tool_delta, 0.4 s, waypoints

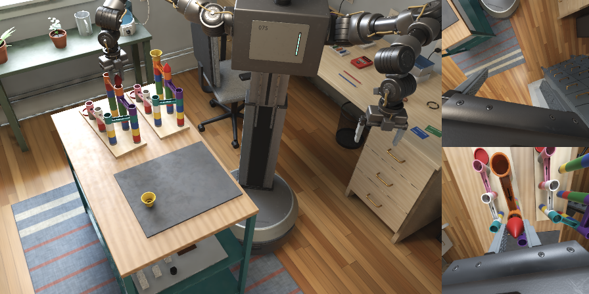R -417 1057 1449, 1 100 0, 80 -1 60, 34. L 527 892 933, 0 100 -1, 99 0 -11, 110. Base. Camera 1368, 2 71 70, 100 -3 0

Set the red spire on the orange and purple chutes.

R501499509500500500466 L500500500500500500500 B500500500
